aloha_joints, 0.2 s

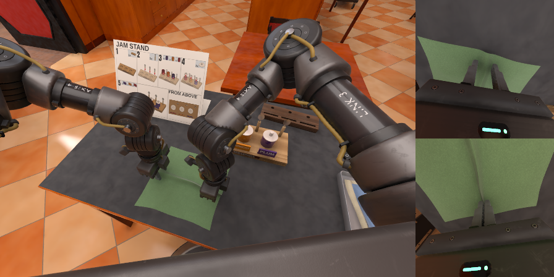R joints 96 -2 -119 125 -62 -11 149, 331 -51 13, 0 0 -100, 89 -45 0, 2. L joints 97 15 -120 117 -61 -6 -108, 423 127 16, 1 0 -100, 89 -45 0, 31. Torso joints 659. Base. Head -7 53. Camera 123 -9 587, 60 -7 -79, -12 -99 0
[1.696, 0.255, -2.097, 2.036, -1.073, -0.108, -1.885, 0.28, 1.679, -0.030, -2.078, 2.188, -1.083, -0.194, 2.609, 0.02, 0.659, 0.000, 0.000, 0.000, -0.121, 0.919]

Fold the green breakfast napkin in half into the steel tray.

[1.690, 0.255, -2.100, 2.028, -1.071, -0.112, -1.891, 0.28, 1.673, -0.029, -2.084, 2.183, -1.082, -0.200, 2.603, 0.03, 0.658, 0.000, 0.000, 0.001, -0.122, 0.919]
